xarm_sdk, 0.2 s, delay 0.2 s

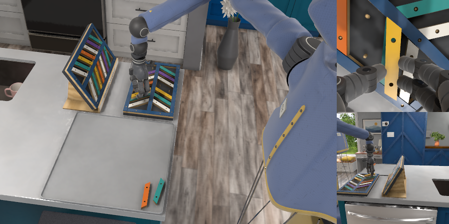R 708 -496 993, -1 0 -100, -63 78 1, 14, tips 0 -20 176, 15 16 178, -15 17 178. Base. Camera 483 885 2149, 4 -74 -67, -99 -11 6
arm.set_servo_cartesian([708.0, -496.0, 992.8, 179.3, -0.4, -140.9])
arm.set_gripper_position(78)
arm.move_thumb(0.0, -20.2, 176.3)
arm.move_index(15.2, 16.0, 177.8)
arm.move_middle(-15.2, 16.5, 177.7)
base.move(0.0, 0.0, 0.0)

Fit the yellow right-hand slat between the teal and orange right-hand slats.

arm.set_servo_cartesian([715.3, -547.4, 985.3, 179.8, -0.6, -145.0])
arm.set_gripper_position(2)
arm.move_thumb(0.0, -6.9, 171.4)
arm.move_index(15.2, 6.3, 174.3)
arm.move_middle(-15.2, 6.7, 173.8)
